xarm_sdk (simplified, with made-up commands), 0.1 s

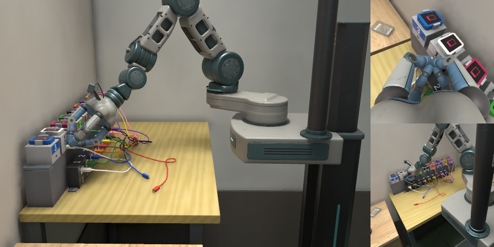R 634 222 130, 57 55 -60, 42 -83 -36, 6, tips 0 -15 157, 7 0 156, 0 10 158, -8 0 156. Base. Camera 267 1257 479, 5 -96 -27, -100 -5 0
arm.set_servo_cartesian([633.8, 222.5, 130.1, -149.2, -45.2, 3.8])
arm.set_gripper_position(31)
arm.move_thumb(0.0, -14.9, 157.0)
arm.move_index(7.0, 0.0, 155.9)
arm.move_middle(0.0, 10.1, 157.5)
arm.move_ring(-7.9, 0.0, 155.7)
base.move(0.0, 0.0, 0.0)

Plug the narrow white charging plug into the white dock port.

arm.set_servo_cartesian([633.2, 223.5, 129.9, -149.9, -45.2, 4.5])
arm.set_gripper_position(0)
arm.move_thumb(0.0, -5.4, 150.5)
arm.move_index(-4.0, 0.0, 146.4)
arm.move_middle(0.0, -3.9, 146.0)
arm.move_ring(3.6, 0.0, 146.2)
